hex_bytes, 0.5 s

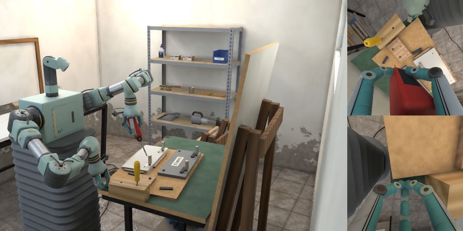R -349 838 1494, 23 97 8, 60 -8 -80, 0, tips 0 -9 147, 6 3 147, -7 3 147. L -202 569 1558, 3 100 -3, -89 4 46, 30, tips 0 9 140, 15 -28 144, -28 2 144. Base. Camera 859, 0 29 96, 100 -1 0

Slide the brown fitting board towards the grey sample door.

8B37A5821800800800FFF8008327EE7CF7E57D88337E27D780F8017FE800800800E5D8008027FB800800800800800800800800800
